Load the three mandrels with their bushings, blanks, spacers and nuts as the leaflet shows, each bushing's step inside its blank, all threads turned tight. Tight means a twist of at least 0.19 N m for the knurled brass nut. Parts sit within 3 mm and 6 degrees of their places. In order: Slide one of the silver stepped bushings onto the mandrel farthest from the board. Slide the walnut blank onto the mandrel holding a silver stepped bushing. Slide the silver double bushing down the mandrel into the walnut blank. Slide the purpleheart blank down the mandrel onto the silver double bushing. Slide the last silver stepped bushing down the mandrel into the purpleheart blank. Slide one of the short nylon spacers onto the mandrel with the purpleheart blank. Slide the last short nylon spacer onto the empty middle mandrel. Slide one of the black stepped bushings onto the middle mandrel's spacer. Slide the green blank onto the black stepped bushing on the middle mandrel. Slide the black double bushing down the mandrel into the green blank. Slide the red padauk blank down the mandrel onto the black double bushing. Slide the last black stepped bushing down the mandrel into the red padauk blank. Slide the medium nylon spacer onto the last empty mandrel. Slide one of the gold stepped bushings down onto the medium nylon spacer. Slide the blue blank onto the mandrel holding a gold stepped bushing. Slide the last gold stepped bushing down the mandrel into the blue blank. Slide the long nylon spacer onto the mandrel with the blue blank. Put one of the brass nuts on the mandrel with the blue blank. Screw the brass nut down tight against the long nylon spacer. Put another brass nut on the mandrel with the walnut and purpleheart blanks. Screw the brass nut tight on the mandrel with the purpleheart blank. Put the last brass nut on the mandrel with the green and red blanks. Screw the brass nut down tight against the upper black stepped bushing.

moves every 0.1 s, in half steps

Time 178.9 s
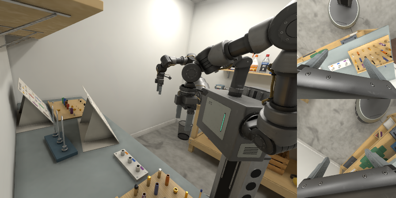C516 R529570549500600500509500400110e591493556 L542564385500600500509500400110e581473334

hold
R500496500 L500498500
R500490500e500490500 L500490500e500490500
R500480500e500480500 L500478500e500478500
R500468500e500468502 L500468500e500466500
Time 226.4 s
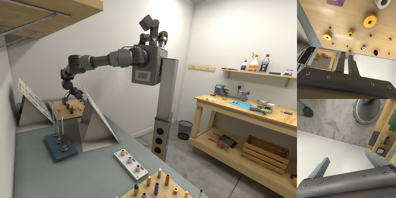C516 R475511684500600500467500405110e535434665 L370603530546580539436499577012e386518471

L459442408502474510500e507460370
L472446400501472512500
L485448395503470512500
L496452394505468513500
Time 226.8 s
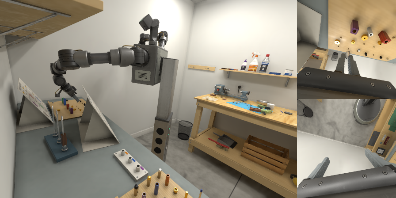C516 R475511684500600500467500405110e535434665 L363593511531582547423493564012e389511444

L505456393505466513500
L512458394505464513500
L520460395506462511500
L527462394507462510500
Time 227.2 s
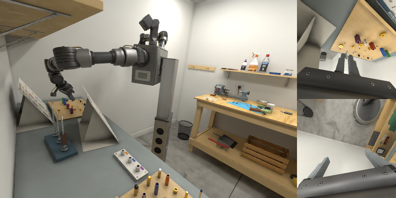C516 R475511684500600500467500405110e535434665 L365585493514583554413484546012e405508415

L532462396510464507500
L535464395509464504500
L539466397510462502500
L540470398509462500500
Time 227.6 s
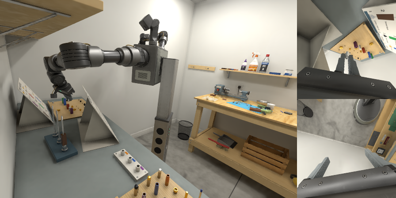C516 R475511684500600500467500405110e535434665 L372577470493579560404478518012e427504395

L545470397508462497500
L547472398508464492500
L549474397508466491500
L552476396507466488500e608474467
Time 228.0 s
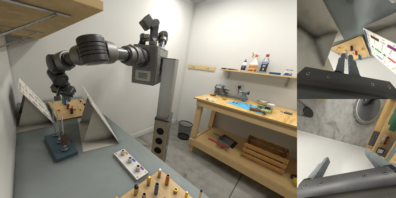C516 R475511684500600500467500405110e535434665 L381572450481577561402481493012e449497384

L553478394506466487500
L554480397504468486500
L555484395504470486500
L553484394502472486500
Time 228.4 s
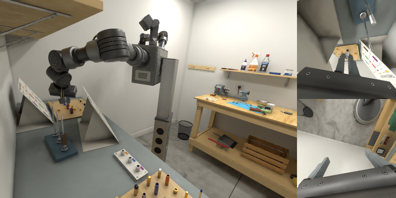C516 R475511684500600500467500405110e535434665 L391568429474577559405491470012e469492380

L553486394502472486500
L551488393501474487500
L546494394500476491500
L542496394501480494500e542486503
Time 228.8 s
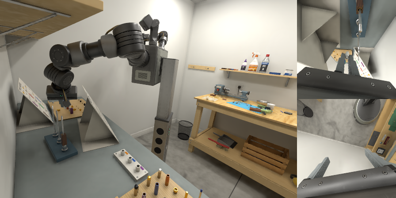C516 R475511684500600500467500405110e535434665 L401565408470578555411498454012e482487380

L533500410500486496500
L522502431499490497500
L509504458
L504502482
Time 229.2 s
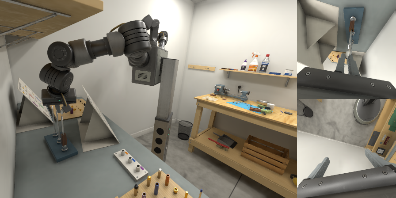C516 R475511684500600500467500405110e535434665 L406566393467579552415500447012e485485380

L500500496
hold
hold
hold
hold
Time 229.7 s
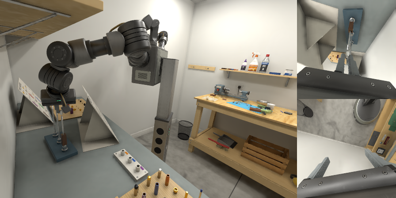C516 R475511684500600500467500405110e535434665 L406565393468579552415500447012e485485380

L500504500
L500508500
L500510500
L500510500
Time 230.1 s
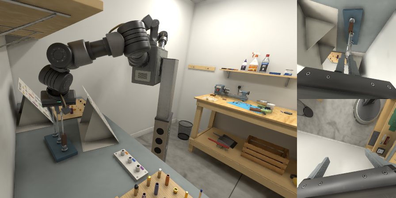C516 R475511684500600500467500405110e535434665 L406567393468579552415500447012e485486380

L500512500
L500514500
L500500500
hold
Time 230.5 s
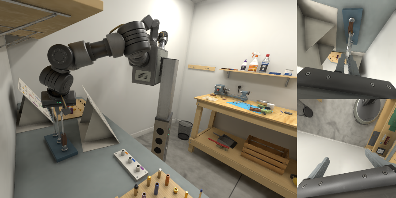C516 R476511685500600500467500405110e535434665 L406567393467579552415499447012e485486380

L499498497
hold
hold
hold
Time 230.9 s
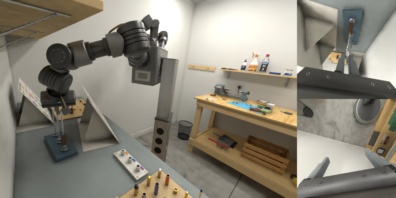C516 R475511684500600500467500405110e535434665 L406567393468579552415500447012e485486380

hold
L500504500
L500508500
L500508500
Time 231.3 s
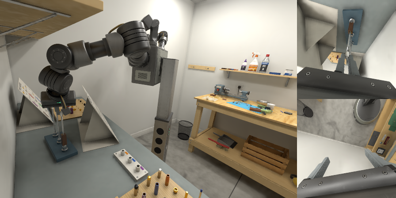C516 R475511684500600500467500405110e535434665 L406568393468579552415500447012e485486380

L500508500
hold
hold
hold
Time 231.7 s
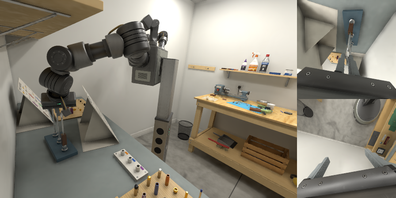C516 R475511684500600500467500405110e535434665 L406569393468579552415500447012e484486380

L500522500
L500546500
L497578501
L497594501
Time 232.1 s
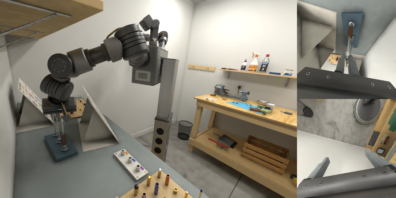C516 R476511684500600500467500405110e535434665 L407576393468579552415500447012e482489380

L497586501
L497566501
L498542499499498502500
L498526499
